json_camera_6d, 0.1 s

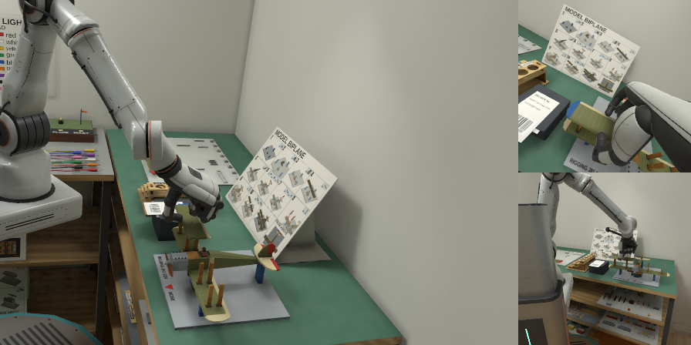R -177 126 1379, -19 83 53, 93 -2 36, 26, tips 23 34 157, 23 100 159, 9 64 89, -15 61 79, -32 60 72. Base. Camera 793, 16 -91 -38
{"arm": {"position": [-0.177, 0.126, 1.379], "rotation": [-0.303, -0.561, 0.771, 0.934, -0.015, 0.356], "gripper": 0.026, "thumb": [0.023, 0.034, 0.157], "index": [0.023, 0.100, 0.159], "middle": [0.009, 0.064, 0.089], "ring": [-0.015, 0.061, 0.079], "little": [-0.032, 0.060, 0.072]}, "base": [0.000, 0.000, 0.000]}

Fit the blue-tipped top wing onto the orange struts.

{"arm": {"position": [-0.177, 0.128, 1.380], "rotation": [-0.298, -0.558, 0.775, 0.938, -0.022, 0.345], "gripper": 0.012, "thumb": [0.023, 0.037, 0.156], "index": [0.024, 0.097, 0.158], "middle": [0.009, 0.064, 0.090], "ring": [-0.015, 0.062, 0.080], "little": [-0.031, 0.060, 0.072]}, "base": [0.000, 0.000, 0.000]}
